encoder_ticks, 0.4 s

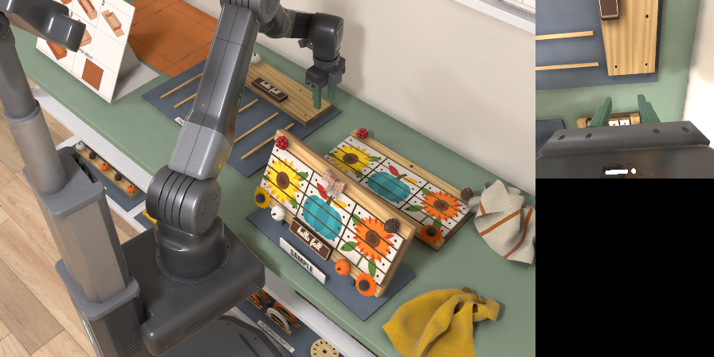R joints -27 55 68 -1 57 110, 628 208 103, 0 -1 -100, 99 12 0, 46. Torso joints 494. Base. Camera -300 -776 1229, 40 55 -73, 79 -61 -2
1746,2672,2820,2039,2701,3299,46,494,0,0,2048

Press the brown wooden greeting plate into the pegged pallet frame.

1645,2702,2755,2042,2736,3397,46,494,0,0,2048
